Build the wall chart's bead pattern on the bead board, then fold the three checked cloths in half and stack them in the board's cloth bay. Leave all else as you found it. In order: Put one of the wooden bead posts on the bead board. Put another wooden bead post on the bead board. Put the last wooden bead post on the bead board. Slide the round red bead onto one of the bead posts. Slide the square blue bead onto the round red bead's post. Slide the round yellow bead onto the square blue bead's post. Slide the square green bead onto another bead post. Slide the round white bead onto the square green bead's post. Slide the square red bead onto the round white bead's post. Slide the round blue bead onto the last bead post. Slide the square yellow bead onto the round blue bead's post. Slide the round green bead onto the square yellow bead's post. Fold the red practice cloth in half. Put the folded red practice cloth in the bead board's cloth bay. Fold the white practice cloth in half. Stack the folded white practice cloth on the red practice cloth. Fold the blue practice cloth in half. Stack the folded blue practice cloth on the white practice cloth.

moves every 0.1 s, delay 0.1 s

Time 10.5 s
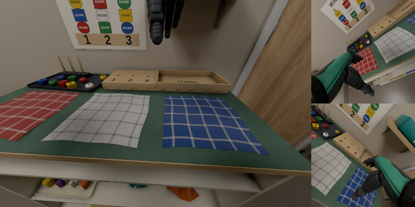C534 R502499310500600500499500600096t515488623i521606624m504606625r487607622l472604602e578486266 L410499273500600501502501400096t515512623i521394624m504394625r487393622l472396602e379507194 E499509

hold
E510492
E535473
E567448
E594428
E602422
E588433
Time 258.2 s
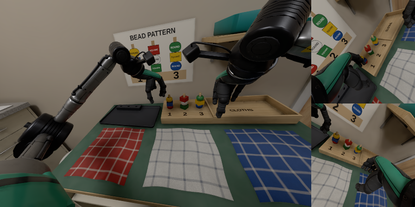C530 R542550319496600503538499593052t515513624i521580625m504580625r488581622l473583609e596535243 L494550351505600498435502424052t515487624i524420625m506420625r490459566l479461560e410548309 E532517

R496502502500502500500 L494500498
L498500499
R500499500
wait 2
Rt500497501i500504501m500502500r500499500
Rt500490501i501511501m500508501r500485495l500495500
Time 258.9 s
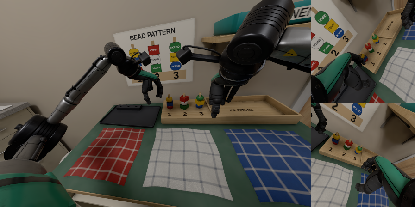C530 R540550320496600503540499592052t515513624i521580625m504580625r488581622l473583609e594535245 L491550350505600497436501423052t515487624i524420625m506420625r490459566l479461560e406547307 E532517

Rt500481500i502520500m501517501r501466478l503474493
Rt500479498i502520498m502522500r502463458l506457473
Rt500484498i502512499m502518499r502477454l505465456
Ri501506498r502492470l502483460
Rl501498479
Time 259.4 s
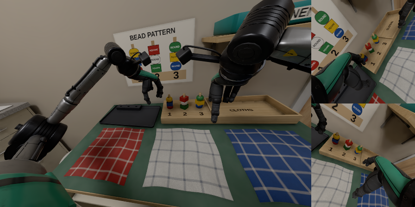C530 R540550320496600503540499592096t515489623i523604625m506604626r490541575l478539575e594535245 L491550350505600497436501423052t515487624i524420625m506420625r490459566l479461560e406547307 E532517

Rr500500498l500500492
Ri500501500r500500496l501500496 B500500501
B497504509
Rr500500498 B491510524
Rr500500499 B483517541
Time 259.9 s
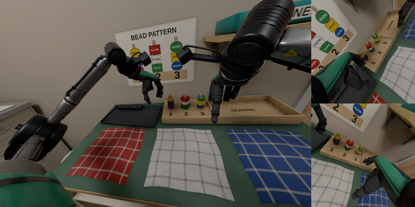C530 R539551320495600503539499592096t515488623i524606624m506606625r490540567l479539560e593535245 L490550350504600497437501422052t515487624i524420625m506420625r490459566l479461560e406547307 E532517

B477522556
B473526566
B472528571
B472527570
B474525564
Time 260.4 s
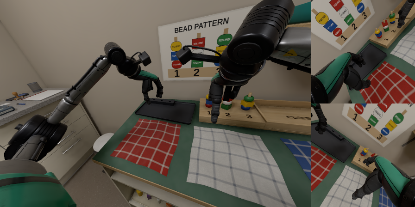C530 R530554320496600503538499592096t515488623i524606624m506606625r490540567l479539559e588539244 L481554350505600497438501422052t515487624i524420625m506420625r490459566l479461560e401551307 E532517

L501499499 B478521554
B484516540
B491509523
hold
hold
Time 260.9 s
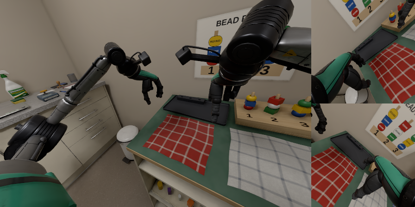C530 R542551320496600503539499592096t515488623i524606624m506606625r490540567l479539559e596535246 L492551350505600497437501422052t515487624i524420625m506420625r490459566l479461560e409548306 E532517

hold
hold
hold
hold
hold
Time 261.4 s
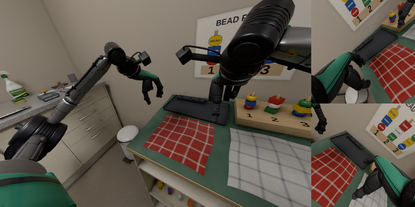C530 R539550317496600503540499592096t515488623i524606624m506606625r490540567l479539559e593534242 L490549348505600497436501423052t515487624i524420625m506420625r490459566l479461560e405546304 E532517

hold
hold
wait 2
E498501
E483509
E455525
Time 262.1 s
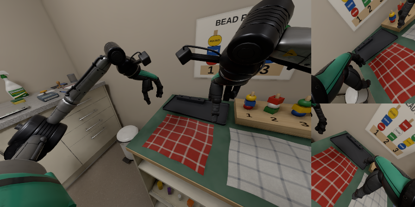C530 R539550317496600503540499592096t515488623i524606624m506606625r490540567l479539559e592534242 L490549348505600497436501423052t515487624i524420625m506420625r490459566l479461560e405546304 E532517

E425542
E408551
E412549
E438534
hold
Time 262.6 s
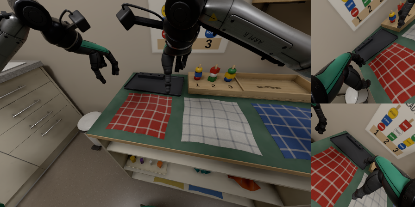C542 R507545330495600502509499600096t515488623i524606624m506606625r490540567l479539559e581529277 L451545344505600499464501407052t515487624i524420625m506420625r490459566l479461560e384541275 E510529

hold
hold
hold
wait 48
R500503500t500508501i500494501m500497500 L500503500
R500508500t500514501i500488501m500492500 L501508499
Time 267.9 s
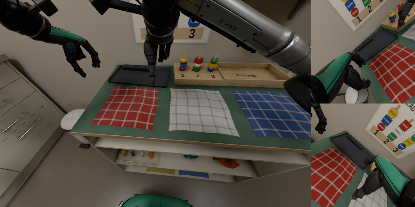C546 R493543330495600501498499600096t515488623i524606624m506606625r490540567l479539559e573527284 L436542337506600499474501403052t515487624i524420625m506420625r490459566l479461560e377539262 E506531

R499514500t500516501i500485501m500488500 L501514499
R499518499t500514500i500488500m500488500 L501518500
R499523499500501500500t500513500i500488500m500488500 L502523500
R499527500t500507500i500490500m500488500 L503528499
R499530500501501500500t500505500i500495500m500489500 L503531499501499499500
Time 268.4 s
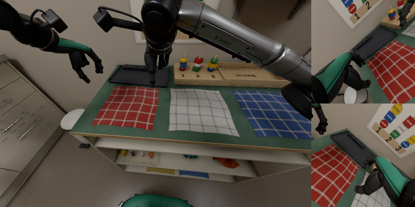C546 R493550330495600501498499600066t515508624i524587625m506591625r490540567l479539559e574530284 L436550337505600499474501403052t515487624i524420625m506420625r490459566l479461560e375540258 E506531

R499532500i500497500m500495500 L502531499
R498532500m500500499 L502531499
R498532499t500509500i500495500m500498500r500500498l500501499 L503531499
R498530499501501501500t500502500i500499500m500498500r500500499l500501500 L503532499
R499529499t500508500i500496500m500494500r500500498l500500499 L502530499
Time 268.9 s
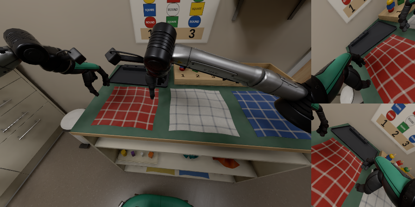C546 R492565330495600502499498600054t515513624i524580625m506583625r490540566l479539559e575538283 L438564337506600500475502403052t515487624i524420625m506420625r490459566l479461560e373541253 E506531

R499526500t500496500i500502500m500499500r500500501l500500501e501515497 L502526499
R499521500e500513498 L502521499501500500500
R499516500l500500501 L501516500
R500511500m500501500 L501511499
R501505500 L501505500
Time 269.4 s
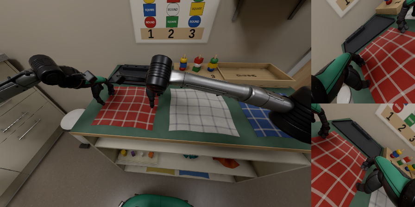C546 R491579330494600503500497600051t515514624i524580625m506580625r490540566l479539560e576544282 L439579336506600501475502403052t515487624i524420625m506420625r490459566l479461560e372542250 E506531

hold
L500500500
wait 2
R500501500 L500501499
R500503500 L500503499
R500506500 L500505500
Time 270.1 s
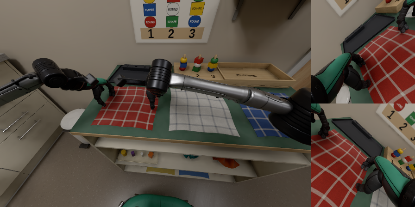C546 R491580330494600503500497600052t515514624i524580625m506580625r490540566l479539560e576544281 L439580336506600501475503403052t515487624i524420625m506420625r490459566l479461560e372543250 E506531

R500507500 L500507500
R500507500 L500506500
R500505499 L500505500
hold
hold
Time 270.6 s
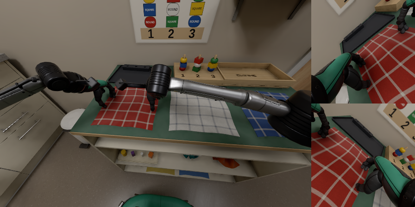C546 R491583330494600503500497600052t515514624i524580625m506580625r490540566l479539560e576546281 L439582336506600501475503403052t515487624i524420625m506420625r490459566l479461560e372543250 E506531

hold
R500501501
hold
R500502500
Rt499500500
hold
R500502501
Rt499499501
hold
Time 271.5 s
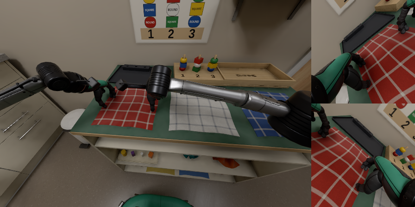C546 R491583330494600503500497600051t515514624i524580625m506580625r490540566l479539560e576546281 L439583337506600501475503403052t515487624i524420625m506420625r490459566l479461560e372543250 E506531

Rt500503500i500497500m500497500 Lt500496500i500503500m500503500
R500503500t500508500i500492500m500492500 Lt500494500i500508500m500508500
Rt500502500i500499500m500499500 Li500505500m500510500
Rt500511498i500496499m500496499r500500498l500500499 Li500505500m500505500
Rt500504500i500496500m500497500r500501500l501500500 Li500504500m500505500
